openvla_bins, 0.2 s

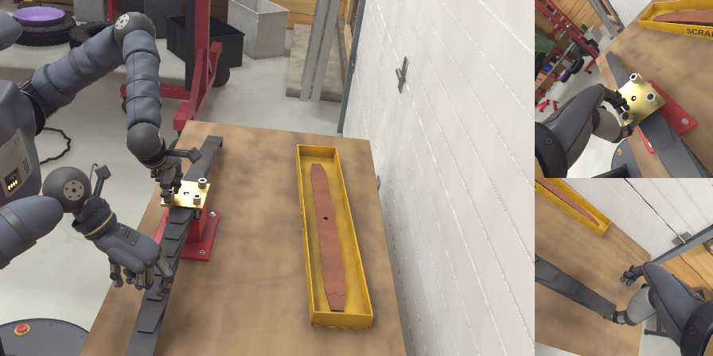R -226 188 965, -9 84 53, 99 13 -4, 61, tips 15 9 125, 24 85 126, 6 85 126, -10 40 66, -22 39 60. L -234 36 1301, -9 84 53, -19 51 -84, 27, tips 15 -26 124, 23 -68 125, 6 -68 125, -10 -40 66, -22 -39 60. Base. Camera 892, 8 -84 -53

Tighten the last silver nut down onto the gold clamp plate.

128 128 128 128 128 128 163 128 128 128 128 128 128 128 128 128 128 128 128 128 128 128 128 128 128 133 72 92 71 128 128 128 128 128 128 128 128 128 128 128 128 128 128 128 128 128 128
